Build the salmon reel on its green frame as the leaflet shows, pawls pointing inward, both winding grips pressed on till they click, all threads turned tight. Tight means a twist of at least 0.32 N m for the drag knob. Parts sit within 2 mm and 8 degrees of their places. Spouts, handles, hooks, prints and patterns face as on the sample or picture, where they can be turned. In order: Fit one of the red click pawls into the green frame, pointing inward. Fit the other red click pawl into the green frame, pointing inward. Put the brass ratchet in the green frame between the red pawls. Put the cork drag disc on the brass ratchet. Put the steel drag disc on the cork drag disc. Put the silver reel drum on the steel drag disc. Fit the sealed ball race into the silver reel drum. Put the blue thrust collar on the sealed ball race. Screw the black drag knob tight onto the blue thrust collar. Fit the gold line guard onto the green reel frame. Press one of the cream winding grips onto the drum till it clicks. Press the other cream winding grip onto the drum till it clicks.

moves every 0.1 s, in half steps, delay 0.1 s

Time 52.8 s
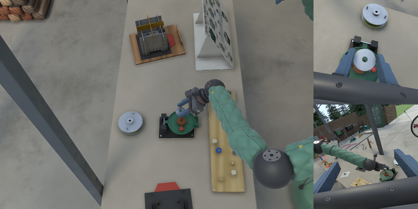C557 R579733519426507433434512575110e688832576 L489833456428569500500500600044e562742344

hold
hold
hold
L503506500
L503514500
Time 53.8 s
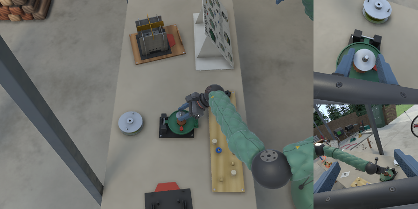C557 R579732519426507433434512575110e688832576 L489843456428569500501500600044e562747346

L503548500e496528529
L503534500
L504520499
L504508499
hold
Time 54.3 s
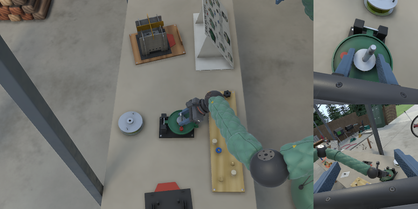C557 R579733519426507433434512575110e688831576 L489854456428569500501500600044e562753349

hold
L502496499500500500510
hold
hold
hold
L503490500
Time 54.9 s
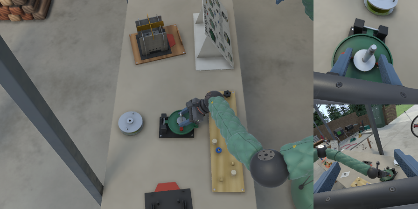C557 R579732519426507433434512575110e688831576 L489854456428569500501500600054e562753349

L503476500
L496458501
L487442500
L464436504500500500495
L436446507500504500500
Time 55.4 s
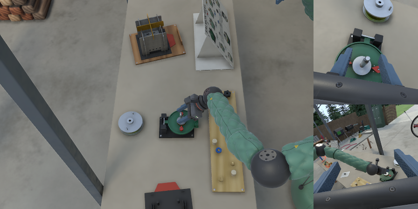C557 R579732519426507433434512575110e688831576 L486844456428569500501500600054e562749348

L414468510500510503500e490490537
L402490512500516506500
L397504514500518506500
L401518513501518504500
L404522510501516504500
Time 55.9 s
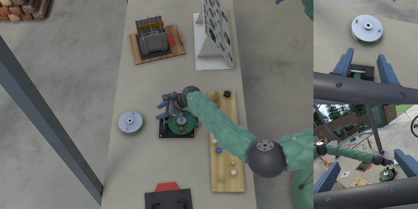C557 R579733519426507434434512575110e688832576 L461840459427567509512500599049e560746354

L406524509501514504500
L404524510501514504500e492538596
L405526512501514504500
L415524511501512504500
L433528507501510502500
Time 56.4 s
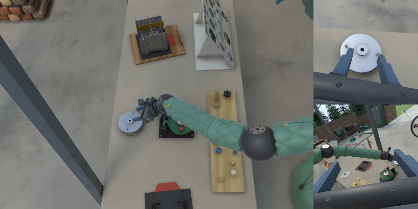C557 R579732519426507434434512575110e689831576 L433848462427565519526500597049e558753371

L459522504501506502500
L487522500
L505516496
L509506495
hold
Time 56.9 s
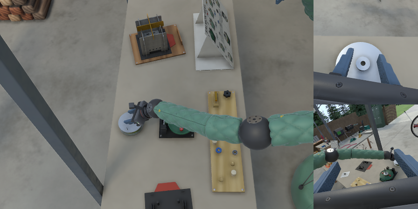C557 R579732519426507433434512575110e689831576 L425854463427565522529500596049e559761384

hold
hold
L510506499
L510514499
L509518498
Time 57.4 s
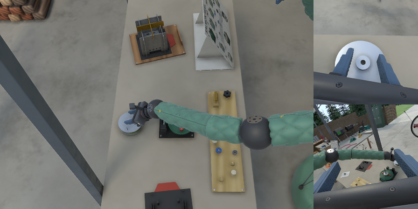C557 R579733519426507433434512575110e689831576 L425856464427565522529500596049e559762385

L507518496
L510514497
L510512497
L510504497
L512500498
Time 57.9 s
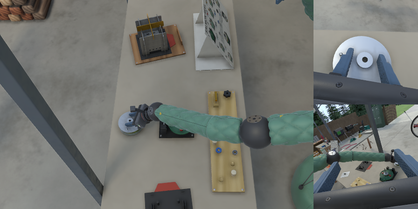C557 R579732519426507433434512575110e689831576 L425861464427565522529500596049e560766388

hold
L510496497500500500472
hold
hold
hold
L510492499
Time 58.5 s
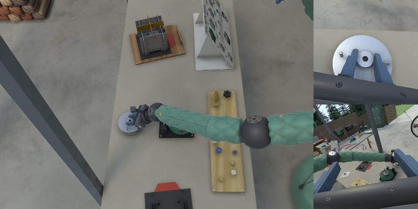C557 R579732519426507433434512575110e689831576 L425862463427565522529500596032e561767388

L510482499
L512466498
L519446495
L530432493
L547424494e491454461
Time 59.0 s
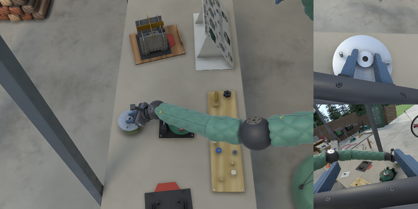C557 R579733519426507433434512575110e689831576 L426856463427565522529500596032e559762383

L567426493500498500500e493448451
L579432491500492500500e499462446
L586440490500486500500e501470455
L590446489500486500500e502476459
L593452490499488498500e506478458
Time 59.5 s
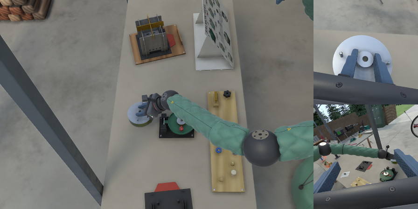C557 R579732519426507433434512575110e689831576 L443837461425564518523500597032e558747362

L593454490500488500500e504484468
L596454490500488500500e505482469
L596452490500490500500e507480471
L599454490500488500500
L594458491500488500500
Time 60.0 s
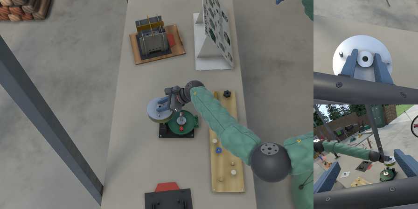C557 R579732519426507433434512575110e689831576 L468825458424564510513500599032e561739347

L592470491499488498500
L569496495
L544522497500496500500
L524532498
L508522501
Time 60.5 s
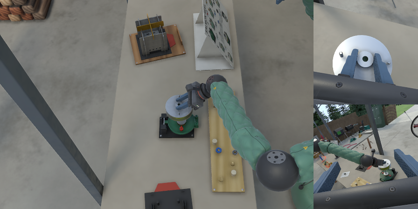C557 R579732519426507433434512575110e689831575 L488821456424564503504500600032e563738341

L503510500e494510518
L504500499e494502518
hold
hold
L503504500
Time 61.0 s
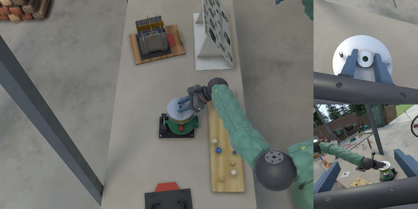C557 R579732519426507433434512575110e688831576 L489825456424564503504500600032e563739342

L503514500500502500500
L503522500
L503526500
L504532502
L504538499
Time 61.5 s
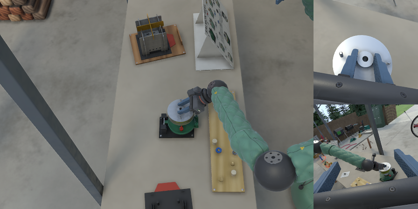C557 R579733519426507433434512575110e689831576 L489830456424565504505500600032e563742342

L504544499
L504546499
L504534499
L504520502
L506506500
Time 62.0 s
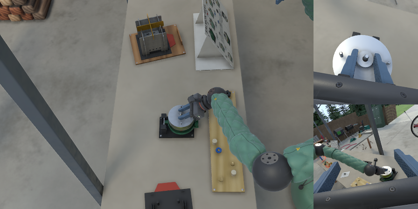C557 R579733519426507433434512575110e689831576 L489843456424564504505500600032e562749345

L504498499
hold
hold
L503496500500500500510
L503496500500500500509
hold
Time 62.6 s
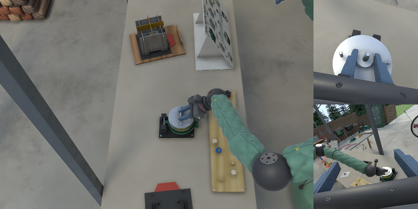C557 R579732519426507433434512575110e689831576 L489844456424565504505500600032e562750345

hold
L504496499
L514488498e496496511
L526480497
L542478488
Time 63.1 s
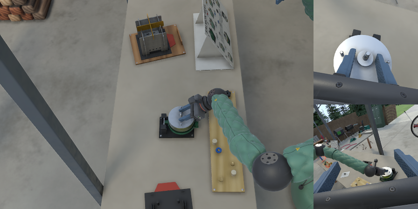C557 R579733519426507433434512575110e689831576 L490843456424565504505500600041e562749345

L563484478
L577494464
L584508450500500497500e515506462
L584520445499502496500
L581526445
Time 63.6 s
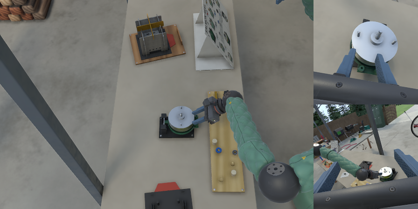C557 R579732519426507433434512575110e689831576 L507842448424565504505500600041e566747334

L582530442500500497500
L582528442499500496500e522514455
L582528442e522512458
L583530443500502497500e525516458
L580528446500502497500e525514458
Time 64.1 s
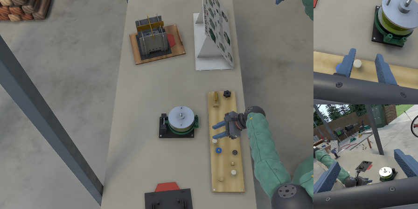C557 R579732519426507433434512575110e689831576 L529850432426567504506500600041e573751319

L577528446499500496500
L568528453
L551526467
L532526479
L513520494
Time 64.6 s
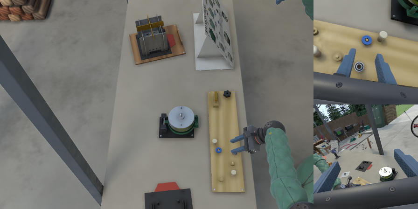C557 R579732519426507433434512575110e689831576 L548858418428569505507500600041e580755308

L503512500
hold
hold
hold
L504508502
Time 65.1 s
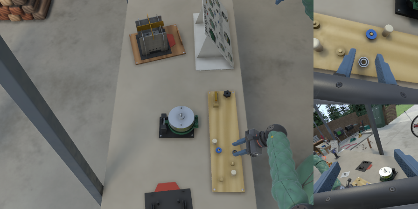C557 R579733519426507433434512575110e688831576 L549861417428569505507500600041e581757308

L503522503
L503526503
L503520500
L503510500
L503502500
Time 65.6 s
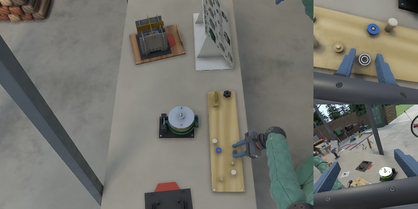C557 R579733519426507433434512575110e688831576 L549867417428569505507500600041e580760309

hold
hold
L501496502500502500479
hold
L503498500500500500500
L503498500
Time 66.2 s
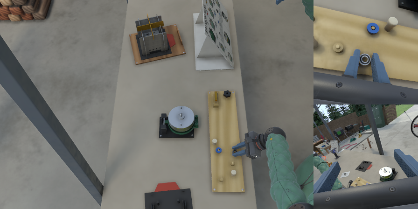C557 R579732519426507433434512575110e688831576 L549867418428569506508500600022e580760309

L503496500e492496512
L501484502500500500497
L498472504
L486460512
L468452521
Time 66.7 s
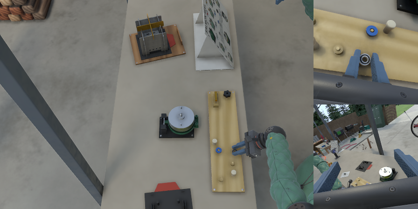C557 R579733519426507433434512575110e689831575 L548865418428569505507500600022e580758309

L449450535500502500500
L435454544500504500500e473472536
L429454549500504500500
L426454552500504500500
L426456549500504500500
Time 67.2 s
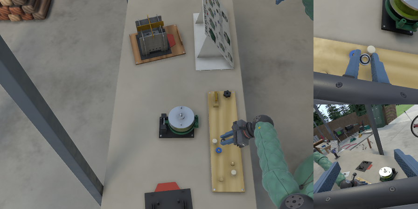C557 R579733519426507434434512575110e688832576 L534853427428569507510500600022e576751314

L426454549498504501500e470472549
L425454550500504500500
L428456551500504500500
L428456548500504500500
L428454551500506500500
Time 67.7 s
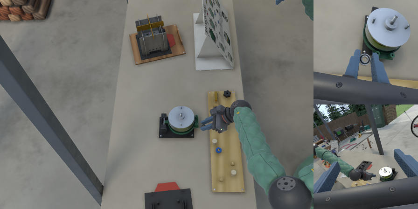C557 R579732519426507433434512575110e689831576 L512842441429570509513500599022e569744325

L426456549e475482557
L432460547500504503500e477482556
L441470542e480490554
L455484530500502500500e483498548
L477498517
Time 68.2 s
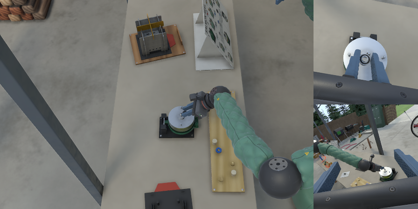C557 R579733519426507433434512575110e689831576 L492832454429569512517500599022e564739337

L497512503
L503508500
L503502500
hold
hold
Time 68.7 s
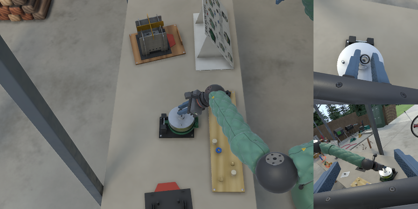C557 R579732519426507433434512575110e688831576 L489834456429570513518500598022e563739340

L503506500
L503516500
L503522500
L503524500
L504524499
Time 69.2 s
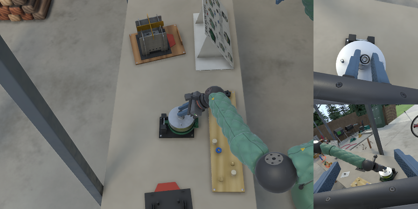C557 R579732519426507433434512575110e688832576 L489837456429570513518500598022e563741341

L504516499
L503510500
hold
hold
L502498499500500500509
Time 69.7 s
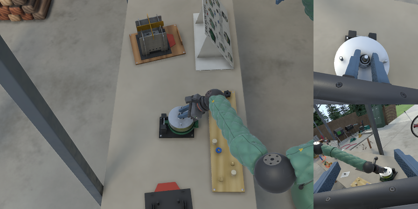C557 R579732519426507433434512575110e688831576 L489841456429569513518500598022e563744342

hold
hold
hold
L507492499
L519484497
L532482486500500500513
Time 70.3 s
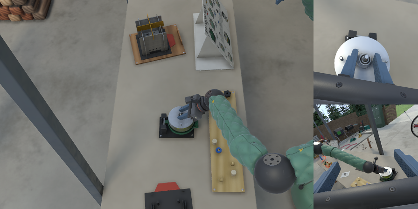C557 R579733519426507433434512575110e688832576 L489841456429569513518500598031e563744342

L548488473500502500500
L556498461500510500500e515498459
L561512451500520500500e522500445
L566520445501524502500e530510433
L572528439501524502500e536514425
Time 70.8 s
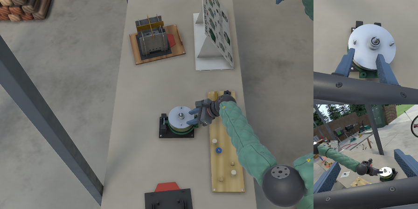C557 R579732519426507433434512575110e688831576 L502841448430569518525500597044e567742329

L572528437500524500500e539514428
L574530435500524500500e540510432
L572532439501524502500
L570530444501528502500
L560532450500524500500
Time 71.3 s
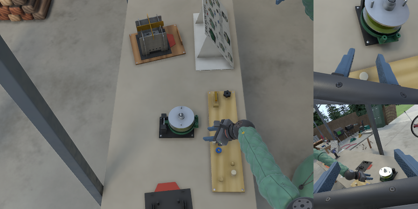C557 R579732519426507433434512575110e689832576 L521849430435568534546500589044e580745306

L544536463
L529536476
L512528493
L503516500
L501506502
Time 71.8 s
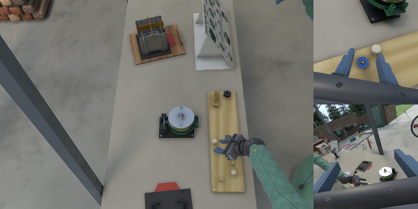C557 R579732519426507434434512575110e689832576 L531859421439568541555500583044e587749297

L503498500
hold
hold
L501504502
L503514503
